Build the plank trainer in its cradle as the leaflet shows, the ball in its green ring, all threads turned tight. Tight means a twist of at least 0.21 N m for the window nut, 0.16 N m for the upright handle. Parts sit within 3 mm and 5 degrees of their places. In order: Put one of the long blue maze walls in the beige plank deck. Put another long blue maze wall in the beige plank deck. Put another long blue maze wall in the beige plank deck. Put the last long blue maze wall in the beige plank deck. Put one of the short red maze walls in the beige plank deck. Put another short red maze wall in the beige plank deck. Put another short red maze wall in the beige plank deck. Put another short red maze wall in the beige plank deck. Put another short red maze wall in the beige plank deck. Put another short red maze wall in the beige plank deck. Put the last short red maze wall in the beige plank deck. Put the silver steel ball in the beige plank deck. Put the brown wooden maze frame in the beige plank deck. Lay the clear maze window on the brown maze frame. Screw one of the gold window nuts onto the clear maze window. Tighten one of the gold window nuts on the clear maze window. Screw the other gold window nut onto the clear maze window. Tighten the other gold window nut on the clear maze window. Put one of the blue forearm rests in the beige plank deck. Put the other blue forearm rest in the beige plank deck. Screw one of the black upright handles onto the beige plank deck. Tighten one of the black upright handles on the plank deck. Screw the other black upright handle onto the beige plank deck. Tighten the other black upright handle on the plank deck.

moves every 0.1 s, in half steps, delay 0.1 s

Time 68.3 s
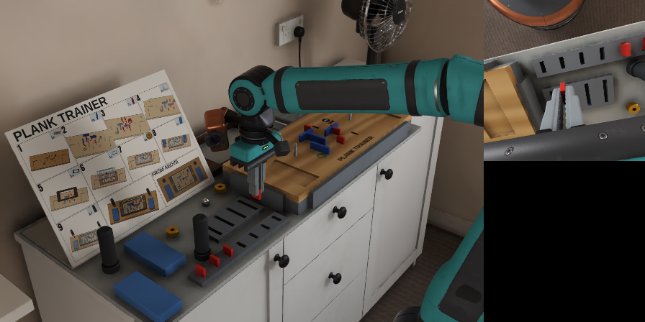C530 R506677515499600499435499424006

R557482621
R557482621
R558484620
R557484622502500499500
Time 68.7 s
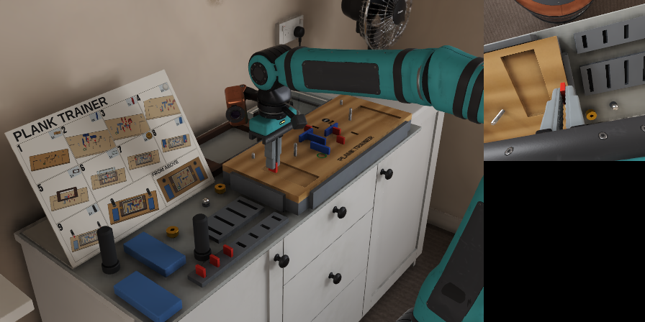C530 R516673537499600500434499424006

R556484622
R555482623
R557482622
R557484622
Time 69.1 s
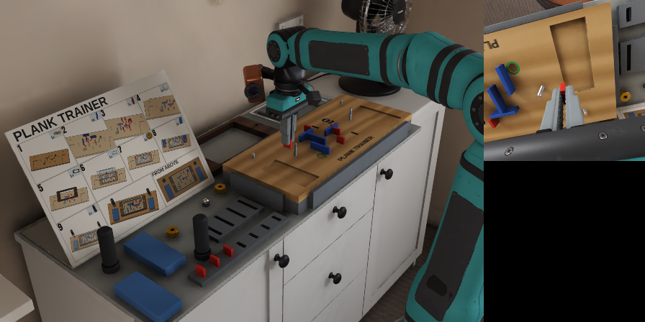C530 R526670559499600499434499425006

R556484620
R555484620
R557484622
R557486622
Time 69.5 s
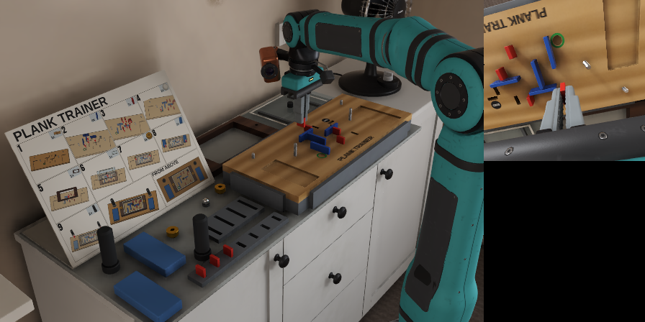C530 R537667584499600500434499424006

R555494620
R548528603
R538564580
R523582546
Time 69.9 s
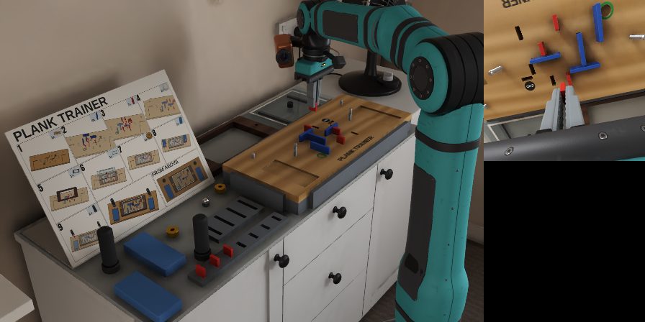C530 R546671603499600499434499425006

R508574519
R500546503502500499500
R499520498
hold
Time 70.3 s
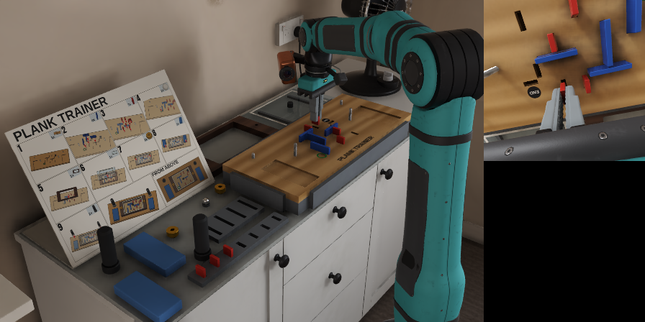C530 R547681606500600500434500425006

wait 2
R500502497
R500506497
R500510497
R500510497
